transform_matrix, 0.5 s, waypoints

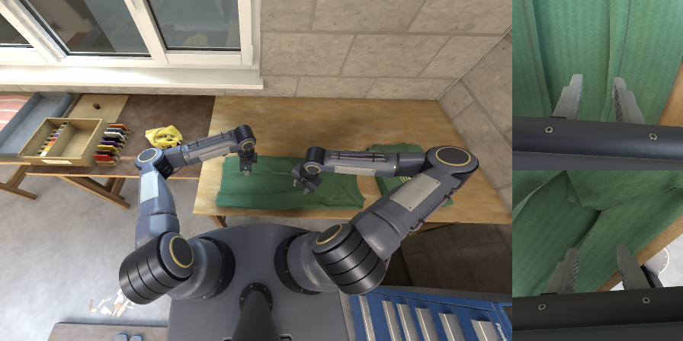R 353 -209 847, 0 0 -100, -72 -69 0, 42. L 456 19 843, 0 0 -100, 100 -7 0, 33. Base. Head -2 61. Camera 39 -4 1582, 48 -2 -88, -4 -100 0
right matrix: 0.694 -0.720 -0.001 0.353 -0.720 -0.694 0.000 -0.209 0.000 0.001 -1.000 0.847; gripper: 0.042
left matrix: 0.072 0.997 -0.005 0.456 0.997 -0.072 0.001 0.019 0.001 -0.005 -1.000 0.843; gripper: 0.033
base: 0.000 0.000 0.000
head: -0.042 1.064

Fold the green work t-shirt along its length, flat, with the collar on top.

right matrix: 0.694 -0.720 -0.001 0.353 -0.720 -0.694 -0.001 -0.209 0.000 0.001 -1.000 0.847
left matrix: 0.072 0.997 -0.004 0.479 0.997 -0.072 0.001 0.004 0.001 -0.004 -1.000 0.798
head: -0.044 1.063
